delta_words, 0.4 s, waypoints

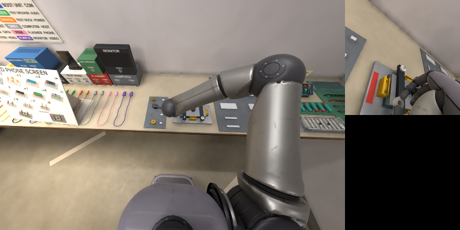R 33 527 342, 0 100 1, 53 -1 85, 6, tips 14 25 90, 15 50 91, 6 38 54, -8 35 49. Base. Head 2 58. Camera 598, 0 85 53, 100 0 0

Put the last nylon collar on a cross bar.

R right 36 down 11 near 10 tipaway 0 close 6t501504499i501496499m500500500r500500500 B500500500
